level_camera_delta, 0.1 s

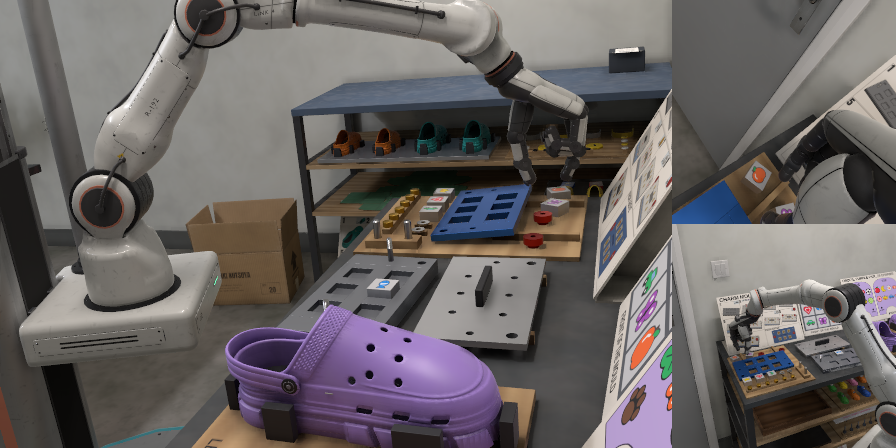R 330 353 1225, -2 100 1, 100 2 7, 25, tips 21 35 177, 22 99 178, 9 62 105, -14 57 94, -30 55 85. Base. Camera 1224, -4 31 95, 99 11 0

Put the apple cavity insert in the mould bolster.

R523504524500508499499t500500500i500499500m500500500r500500500l500500500 B500500500
